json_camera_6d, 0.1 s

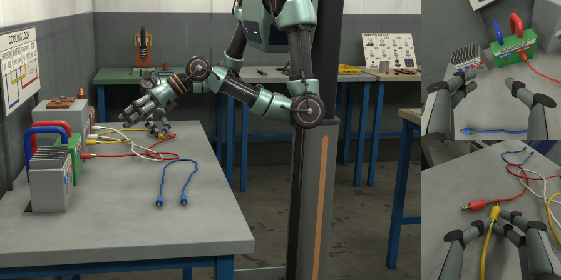R -186 -26 1807, 26 78 -56, -75 -20 -63, 7, tips 0 -8 144, 12 23 147, -12 9 143. L -221 -51 1300, -80 60 -5, 2 11 99, 49, tips 0 34 145, 12 -33 146, -12 -32 146. Base. Camera 487, 1 -96 -27
{"right": {"position": [-0.186, -0.026, 1.807], "rotation": [0.610, -0.586, -0.532, -0.746, -0.201, -0.634], "gripper": 0.007, "thumb": [0.000, -0.008, 0.144], "index": [0.012, 0.023, 0.147], "middle": [-0.012, 0.009, 0.143]}, "left": {"position": [-0.221, -0.051, 1.300], "rotation": [-0.603, -0.792, 0.095, 0.018, 0.105, 0.994], "gripper": 0.049, "thumb": [0.000, 0.034, 0.145], "index": [0.012, -0.033, 0.146], "middle": [-0.012, -0.032, 0.146]}, "base": [0.000, 0.000, 0.000]}

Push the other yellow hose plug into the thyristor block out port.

{"right": {"position": [-0.185, -0.022, 1.809], "rotation": [0.604, -0.586, -0.540, -0.751, -0.192, -0.632], "gripper": 0.000, "thumb": [0.000, 0.006, 0.138], "index": [0.012, 0.023, 0.147], "middle": [-0.012, -0.011, 0.132]}, "left": {"position": [-0.222, -0.051, 1.300], "rotation": [-0.604, -0.792, 0.096, 0.018, 0.107, 0.994], "gripper": 0.049, "thumb": [0.000, 0.034, 0.145], "index": [0.012, -0.033, 0.146], "middle": [-0.012, -0.032, 0.146]}, "base": [0.000, 0.000, 0.000]}
